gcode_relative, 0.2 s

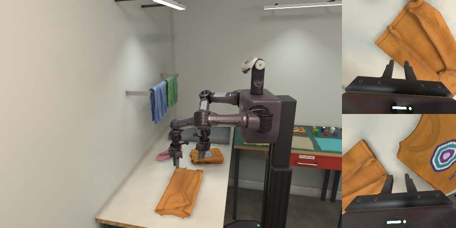R 371 -127 879, 14 -3 -99, -63 -78 -7, 32. L 540 -14 882, 0 0 -100, -48 88 0, 29. Base. Camera 421 1444 1713, 9 -95 -31, -100 -8 -4

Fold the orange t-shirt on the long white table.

T1 G91 G1 X2.5 Y10.4 Z-3.4 A-1.0 B-0.3 C5.4 S31.9
T2 G91 G1 X-3.2 Y-13.7 Z-3.7 A0.1 B0.1 C-7.2 S28.6
